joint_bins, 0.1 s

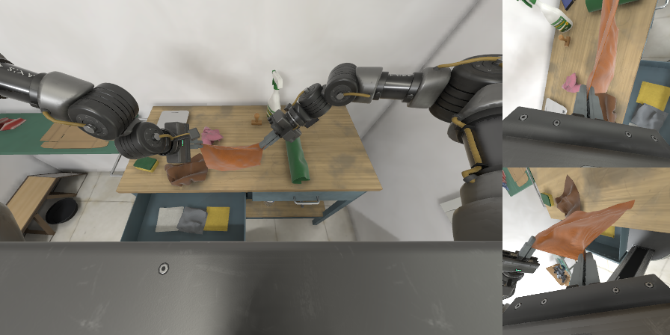R joints 91 31 -105 100 -38 26 159, 489 -45 1111, -22 69 -69, 4 -70 -71, 2. L joints 110 38 -127 140 -41 -43 79, 478 178 1129, 57 -31 -76, -80 -1 -60, 2. Torso joints 894. Base. Head 0 59. Camera 118 0 1574, 52 0 -86, 0 -100 0

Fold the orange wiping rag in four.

124 128 127 129 130 124 126 0 118 132 135 128 123 123 125 0 127 128 128 128 128 128
